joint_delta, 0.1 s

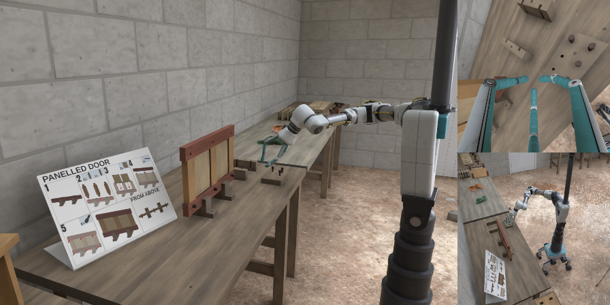R joints 82 53 -88 121 49 -70 -116, 666 -160 935, 56 11 -82, -81 -16 -57, 26, tips 0 -20 200, 16 10 200, -17 10 199. Torso joints 328. Base. Camera -79 1221 1439, 55 -79 -28, -82 -57 0

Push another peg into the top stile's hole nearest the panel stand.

R557488507430690436399501t500500500i500500500m500500500 B500500500
